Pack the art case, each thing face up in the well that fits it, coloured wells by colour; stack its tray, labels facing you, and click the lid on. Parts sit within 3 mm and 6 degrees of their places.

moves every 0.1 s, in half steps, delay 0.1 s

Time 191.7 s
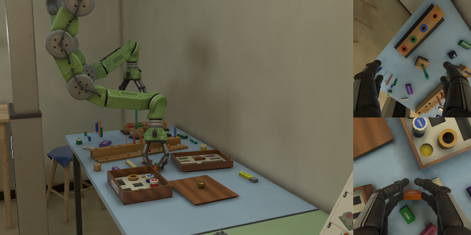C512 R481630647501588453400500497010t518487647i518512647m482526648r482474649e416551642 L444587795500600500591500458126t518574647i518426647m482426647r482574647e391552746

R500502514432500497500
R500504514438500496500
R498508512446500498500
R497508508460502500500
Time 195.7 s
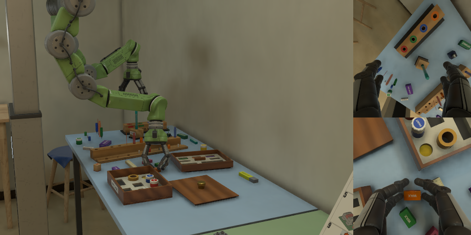C512 R482632646501594466400500499010t518487647i518512647m482527647r482473647e413551640 L444587795500600500591500458126t518574647i518426647m482426647r482574647e391552746

Rm500488499r500512499
Rm500487498r500512498
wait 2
R498494500
R502484500
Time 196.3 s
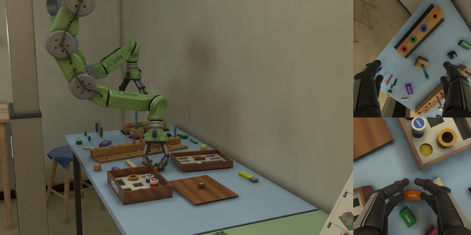C512 R481632646501594466400500499010t518487647i518512647m482526649r482474649e413550640 L444587795500600500591500458126t518574647i518426647m482426647r482574647e391552746

R515464510498496500500
R531448525496494497500
R556448545495490495500
R575460562493488495500
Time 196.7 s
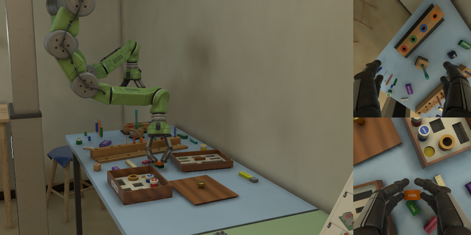C512 R488623651504593464400502494010t518487647i518512647m482525649r482474649e417549642 L444586795500600500591500458126t518574647i518426647m482426647r482574647e391552746

R590476575493486495500
R595490580493484495500
R599496580491482493500
R595498578491482491500
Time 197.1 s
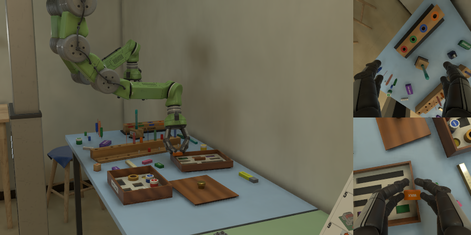C512 R509620668512590458402505483010t518487647i518512647m482525649r482474649e437546655 L444587795500600500591500458126t518574647i518426647m482426647r482574647e391552746

R582498569493484491500
R568498559497486493500
R543498537499490496500
R522498516
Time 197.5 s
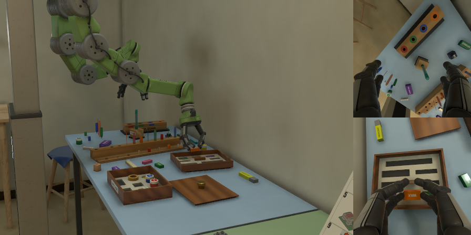C512 R524620681520588456404508473010t518487647i518512647m482525649r482474649e452539667 L444587795500600500591500458126t518574647i518426647m482426647r482574647e391552746

R508500503500498498500
hold
hold
hold
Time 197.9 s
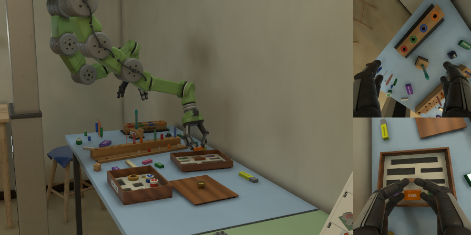C512 R525620681521587456404509472010t518487647i518512647m482525649r482474649e453538667 L444587795500600500591500458126t518574647i518426647m482426647r482574647e391552746

hold
R498504500
R496512499
R496526499
R496536499
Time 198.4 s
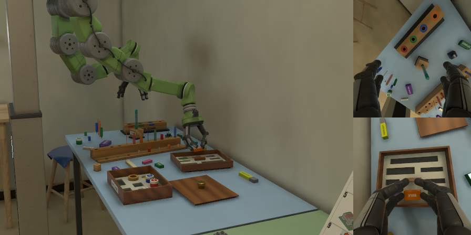C512 R525622681521587456404509472010t518487647i518512647m482525649r482474649e454538668 L444587795500600500591500458126t518574647i518426647m482426647r482574647e391552746

R498530500
R498516498
R496504499
R494500501
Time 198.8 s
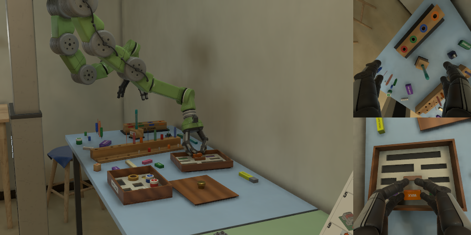C512 R525628681520587456404508472010t518487647i518512647m482525649r482474649e455537670 L444587795500600500591500458126t518574647i518426647m482426647r482574647e391552746

R494498501
R494498499502500500500
R498500498509500505500
R501502494514500512500
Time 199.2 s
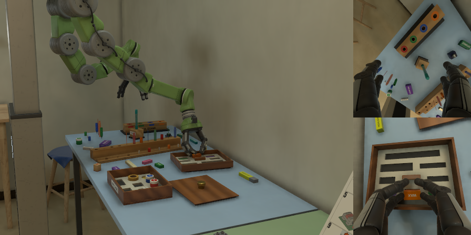C512 R524628682519589458404508473010t518487647i518512647m482525649r482474649e455538669 L444587795500600500591500458126t518574647i518426647m482426647r482574647e391552746

R505502493516500517500
R505502491516500517500
R503500494
R500498498504500503500
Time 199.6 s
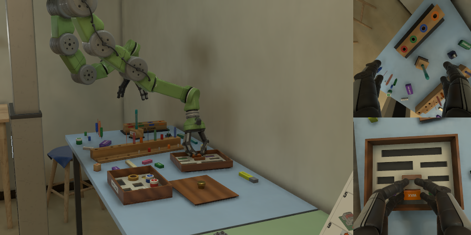C512 R525629681510594467404501473010t518487647i518512647m482525649r482474649e458536666 L444587795500600500591500458126t518574647i518426647m482426647r482574647e391552746

R498498498
R498498498
hold
hold
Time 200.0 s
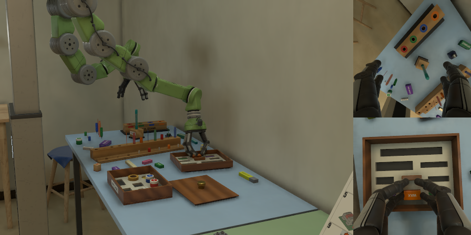C512 R525629681510594468404501473010t518487647i518512647m482525649r482474649e458536666 L444587795500600500591500458126t518574647i518426647m482426647r482574647e391552746

Rm500503500r500494500
Rm500504500r500491500
Rm500505500r500489500
Rr500495500
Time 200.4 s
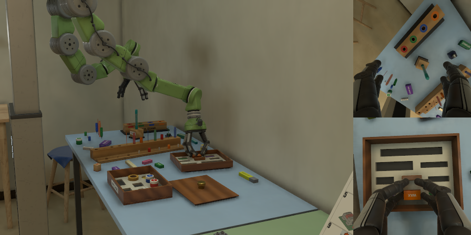C512 R525629681510594468404501473010t518487647i518512647m482528649r482468649e458536666 L444587795500600500591500458126t518574647i518426647m482426647r482574647e391552746

Rm500501499r500501499
Rm500499498r500504498
hold
Rm500500499
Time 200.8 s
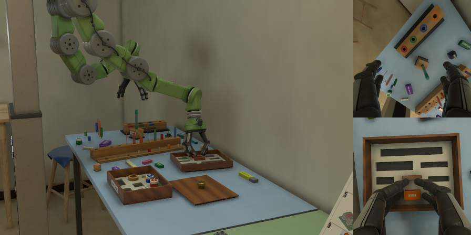C512 R525629681510594468404501473010t518487647i518512647m482529647r482469647e458536666 L444587795500600500591500458126t518574647i518426647m482426647r482574647e391552746

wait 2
R498494498 L503498494502502500500t500494500i500506500m500506500r500494500
R498486498 L512498488502504498500t500489500i500511500m500511500r500489500e505496495
R497466495e487508492 L534498475507510495500t500489500i500512500m500512500r500488500e505498491
R493446491500502500500 L554498462511518494500t500491500i500511500m500511500r500489500e512504486
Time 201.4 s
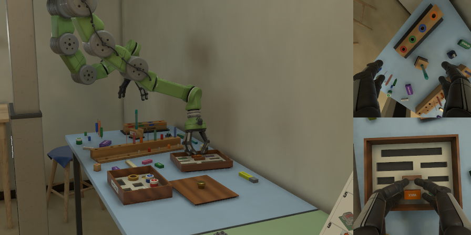C512 R525625681510594468404501473010t518487647i518512647m482529647r482469647e457537665 L448587793501600502589500455111t518564647i518436647m482436647r482564647e391551745

R488428470500510500500 L575498445516524490500t500494500i500511500m500511500r500489500e517508482
R482416447500518500500 L589496437518528489500t500495500i500510500m500510500r500490500e521506481
R470412418500526502500 L594498432518530487500t500495500i500504500m500504500r500496500e521506479
R463414397500534502500 L596498432517532484500t500493500i500504500m500504500r500496500e523504481
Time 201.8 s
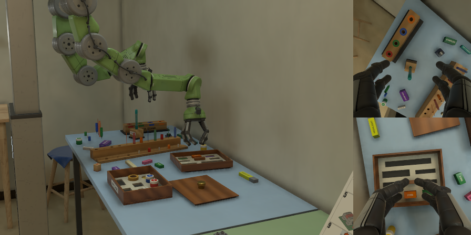C512 R522611673508594467402501481010t518487647i518512647m482529647r482469647e448540657 L464587783508599512580501441094t518557647i518447647m482447647r482553647e395553741

R459416384498538502500 L598498432515532482500t500501500i500506500m500506500r500494500e525500482
R458422380498540502500 L597500434515532482500t500490501i500523499m500523499r500477499
R458440380498540502500 L595504436515530482500t500499500i500500499m500500499r500500499
R458460380498540502500 L595510436513530480500t500497500i500495500m500495500r500506500
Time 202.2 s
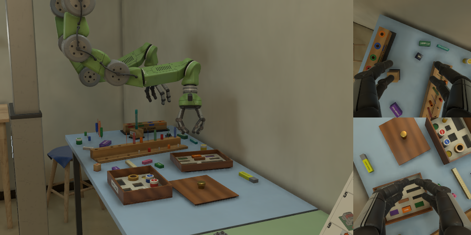C512 R514594649498594467400501509010t518487647i518513647m482529647r482469647e440538647 L485587769523595520565501424074t518550648i518460647m482460647r482540647e401552737

R458480382498540502500 L595526436511532479500t500501499i500489500m500489500r500511500
R458492382500540502500 L593542438511532479500
R458498382500540502500 L579552448509528481500
R458498382498540502500 L563552457507522483500
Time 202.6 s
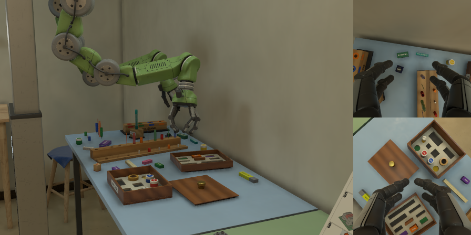C512 R505590624488595470407500537010t518487647i518513647m482529647r482469647e435538639 L506593755539589522546501411083t518550647i518450647m482450647r482550647e406551734

R456498382498540502500 L539538474502514488500
R457500386498538502500 L518520489501508492500
R461500399498534500500 L504508499
R468498418498528500500
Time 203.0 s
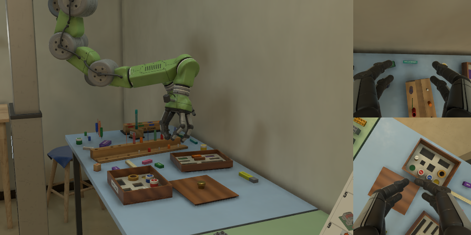C512 R496591597479594475423500564010t518487647i518513647m482529647r482469647e434538633 L515600750548586520538500407084t518550647i518450647m482450647r482550647e408551733

R478498446498518500500 L498498502
R488498472498510502500
hold
R496498499498500500500
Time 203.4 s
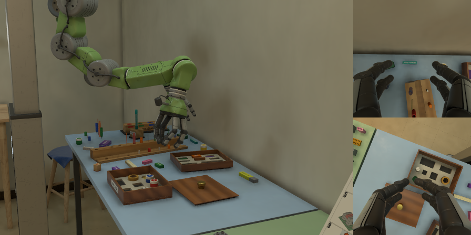C512 R493591589476594477429500571010t518487647i518513647m482529647r482469647e435537631 L515600750548586520538500407084t518550647i518450647m482450647r482550647e408551733

hold
hold
hold
R498498500
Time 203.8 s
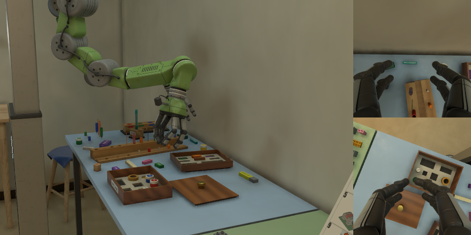C512 R493591589476594476429500570010t518487647i518513647m482529647r482469647e435537631 L515600750548586520538500407084t518550647i518450647m482450647r482550647e408551733

L496498501
hold
hold
hold
B504501500
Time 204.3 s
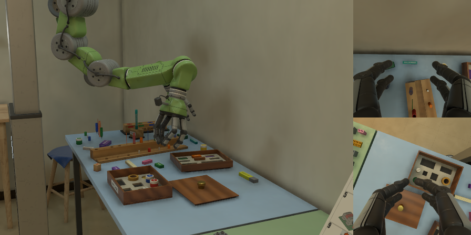C512 R493591589476594476429500570010t518487647i518513647m482529647r482469647e435537631 L515600750548586520538500407084t518550647i518450647m482450647r482550647e407551733

B514502500
B525504500
B533505500
B532505500
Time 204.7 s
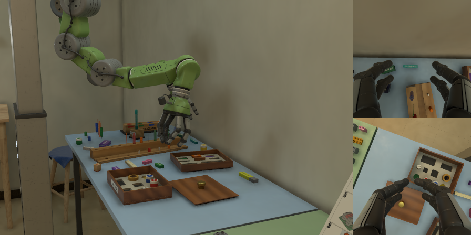C512 R499590593477594476429500570010t518487647i518513647m482529647r482469647e443537636 L521600754548585520538500407084t518550647i518450647m482450647r482550647e415551737

B523504501
hold
hold
hold
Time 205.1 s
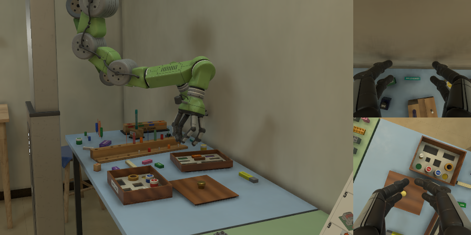C512 R507591598476594475429500570010t518487647i518513647m482529647r482469647e448537639 L529601759547586520538500407084t518550647i518450647m482450647r482550647e420552741

hold
hold
hold
hold
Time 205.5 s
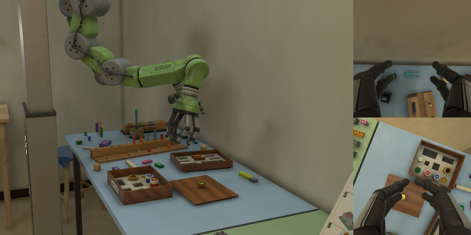C512 R505591597477594476429500570010t518487647i518513647m482529647r482469647e448537639 L526600757548585520538500407084t518550647i518450647m482450647r482550647e420551740

L501500504
hold
hold
R494500499 L494498499
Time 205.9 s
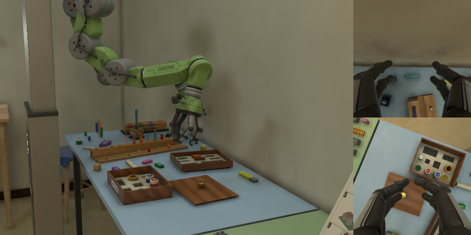C512 R506590597476594476429500570010t518487647i518513647m482529647r482469647e448537639 L527600758548586520538500407084t518550647i518450647m482450647r482550647e420551741

R498512502e504512501 L498512502e506510501
R502528502e504530501 L502530502e504528501
R502542502e502542500 L502546502e502540500
R500548502e500544500 L500550502e500542500
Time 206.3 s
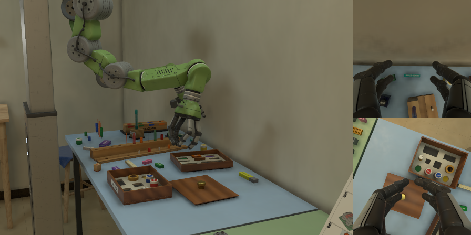C512 R506596597476594476429500570010t518487647i518513647m482529647r482469647e448543639 L527606758548586520538500407084t518550647i518450647m482450647r482550647e420556741

R498546502e500542500 L496546501e500542500
R496540499e500542500 L494540499e500542500
R496532499e502540500 L496532499e502540500
R496520501e502530500 L498520502e504534501
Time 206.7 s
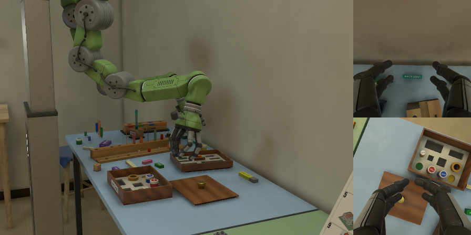C512 R506606597476594476429500570010t518487647i518513647m482529647r482469647e448552639 L527616758548586520538500407084t518550647i518450647m482450647r482550647e420565741

R498506502 L500506502
hold
hold
hold
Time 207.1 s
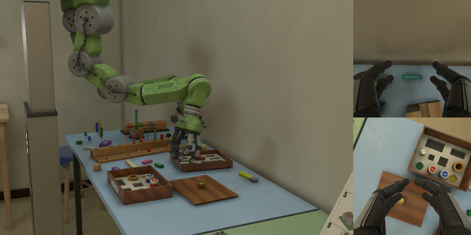C512 R506607597476594476429500570010t518487647i518513647m482529647r482469647e448553639 L527616758548586520538500407084t518550647i518450647m482450647r482550647e420567741

hold
L496508497
L497518495
L496520497
L498518500498500500500
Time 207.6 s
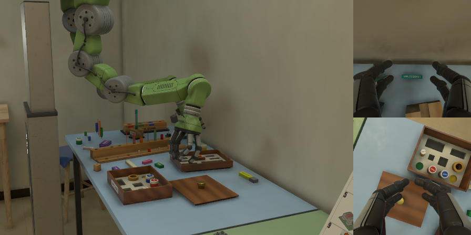C512 R506607597476594476429500570010t518487647i518513647m482529647r482469647e448553639 L527619757548586520538500407084t518550647i518450647m482450647r482550647e420568740

L498512502
L498506502
hold
hold
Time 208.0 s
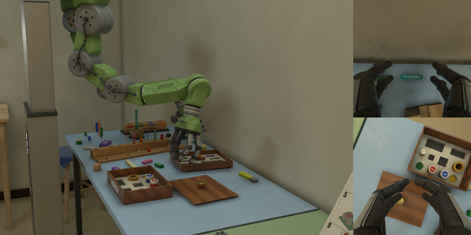C512 R506607597476594476429500570010t518487647i518513647m482529647r482469647e448553639 L527621757548586519538500407084t518550647i518450647m482450647r482550647e420568741

hold
L496506501
L496518501
L495538503
L497550504
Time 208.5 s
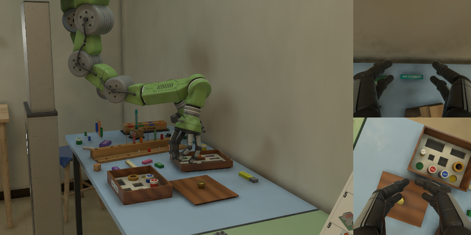C512 R506607597476594476429500570010t518487647i518513647m482529647r482469647e448553639 L527624758548586519538500407084t518550647i518450647m482450647r482550647e420568741

L497542504
L498526502
L498510500
hold
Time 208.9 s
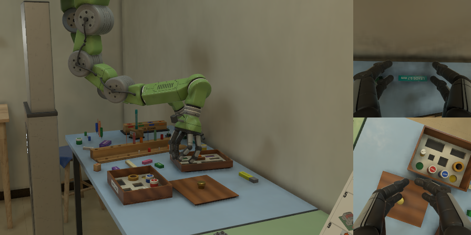C512 R506607597476594476429500570010t518487647i518513647m482529647r482469647e448553639 L527632758548586519538500407084t518550647i518450647m482450647r482550647e420568741

hold
hold
Lt500490500i500509500m500509500r500491500
Lt500477500i500515500m500516500r500484500
Lt500480501i500513501m500516500r500484500
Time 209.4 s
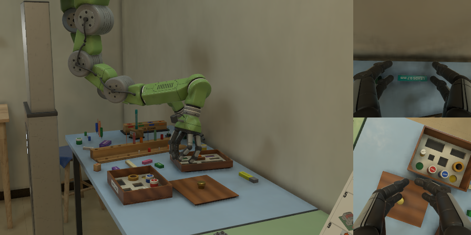C512 R506607597476594476429500570010t518487647i518513647m482529647r482469647e448553639 L527633758548586519538500407074t518544647i518454647m482454647r482546647e420568741

Lt500482501i500511502m500512500r500490500
Lt500483500i500510501m500515499r500487499
L498500502t500486499i500511500m500515498r500484498
Li500512499
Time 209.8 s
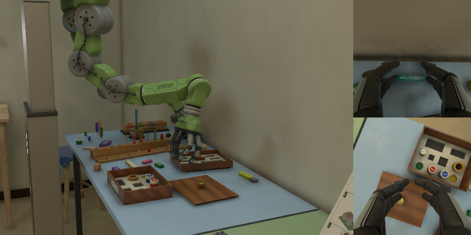C512 R506607597476594476429500570010t518487647i518513647m482529647r482469647e448553639 L527632758548586519538500407034t518519648i518469648m482461647r482540647e420568741

Li500512499
Li500511499
Li500510499
hold
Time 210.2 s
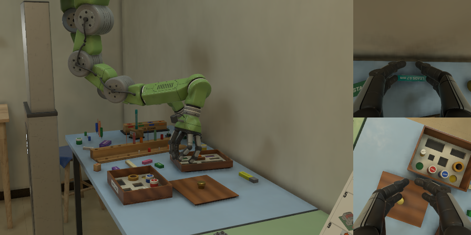C512 R506607597476594476429500570010t518487647i518513647m482529647r482469647e448553639 L527632758548586519538500407015t518513647i518482647m482461647r482540647e420568741

hold
L501492492500496500500
L508482477500490500500
L519460446500478500500
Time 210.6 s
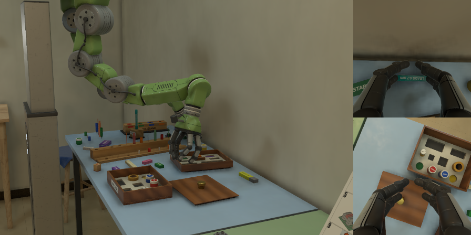C512 R506607597476594476429500570010t518487647i518513647m482529647r482469647e448553639 L527632757547586520540500408010t518513647i518487646m482461647r482540647e422567740

L526444415500464500500
L519444392500454500500
L501460381500448500500
L478478381500446500500
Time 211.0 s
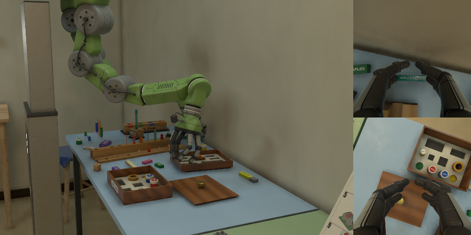C512 R506607597476594476429500570010t518487647i518513647m482529647r482469647e448553639 L531622738540586533563500423010t518513647i518487646m482461647r482540647e431561729

L457496390500446500500
L440518408498450500500
L433532425498458500500
L449532453500472500500
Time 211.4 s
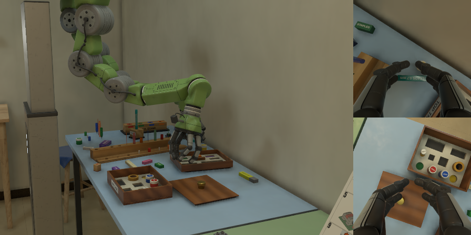C512 R506607597476594476429500570010t518487647i518513647m482529647r482469647e448553639 L521623716525586545588499452010t518513647i518487646m482461647r482540647e435556717

L471522477500486500500
L487510492
L494504499498498500500
hold
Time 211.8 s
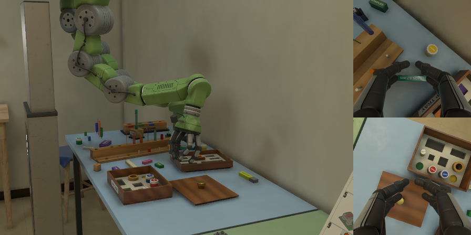C512 R506607597476594476429500570010t518487647i518513647m482529647r482469647e448553639 L516627711521585548592499461010t518513647i518487646m482461647r482540647e435555715

hold
hold
hold
L498502502
L498508502
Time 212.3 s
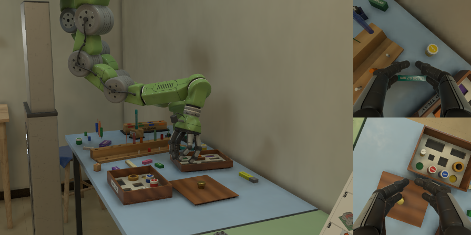C512 R506607597476594476429500570010t518487647i518513647m482529647r482469647e448553639 L516628711521586547592499461010t518513647i518487646m482461647r482540647e435555715

L498514500
L498520500
L498518502
L498510502
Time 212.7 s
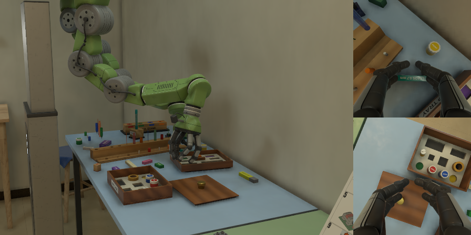C512 R506607597476594476429500570010t518487647i518513647m482529647r482469647e448553639 L516632711521586547592499461010t518513647i518487646m482461647r482540647e437554714

hold
L498500502
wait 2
Lt500501500m500490500r500508500
Lm500483499r500514500
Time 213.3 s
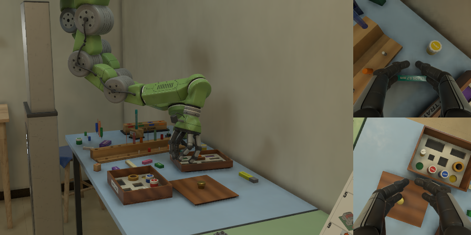C512 R506607597476594476429500570010t518487647i518513647m482529647r482469647e448553639 L516632711521586547592499461010t518513647i518487646m482461647r482540647e437554714

Lm500483499r500517499
Lm500492499r500508499
Lm500503500r500498499
Lm500507500r500494500
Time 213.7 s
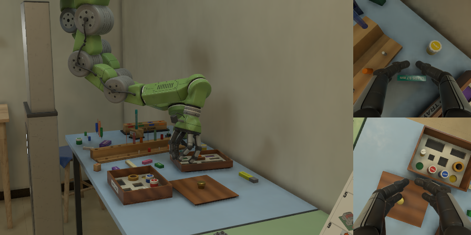C512 R506607597476594476429500570010t518487647i518513647m482529647r482469647e448553639 L516632711521586547592499461011t518514647i518487646m482446646r482553646e437554714

Lr500495500
hold
hold
L498492500t500514500i500485500m500521500r500480500
L498482502t500519500i500479500m500515500r500485500
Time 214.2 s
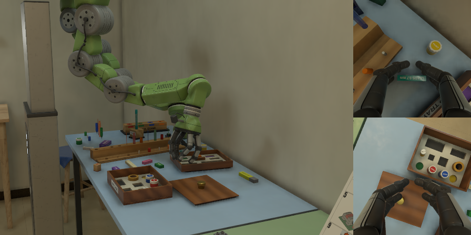C512 R506607597476594476429500570010t518487647i518513647m482529647r482469647e448553639 L516632711521586547592499461016t518517647i518485647m482455647r482545647e437554714

L499466504t500522500i500476500m500505500r500495500
L501452508500502500500t500519500i500478500m500493500r500507500
L512450526500506502500t500514500i500484500m500489500r500511500
L524456550500510502500m500492500r500508500
